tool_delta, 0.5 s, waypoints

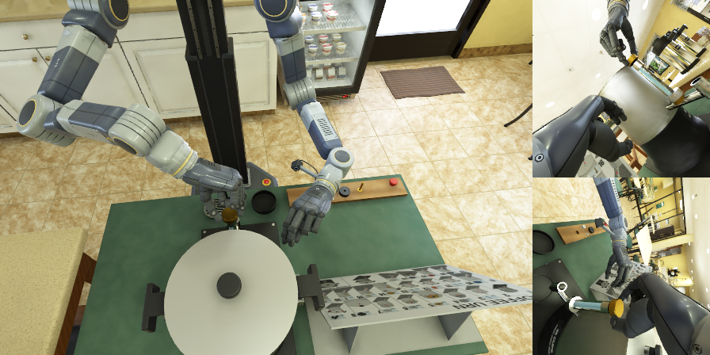R -85 511 280, 14 87 -48, 96 0 28, 17, tips 14 24 124, 15 68 125, 7 44 66, -10 42 59, -21 41 53. L 54 620 271, -32 61 -73, 44 78 45, 35, tips 15 -21 124, 24 -71 126, 7 -72 125, -10 -40 66, -21 -39 60. Base. Camera 807, -1 81 59, 100 2 0

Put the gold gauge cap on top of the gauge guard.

R505500508499499499484t501505499i501495499m500500500r500500500l501500500 L500500500500500500501t500500500i500500500m500500500r500500499l500500499 B500500500
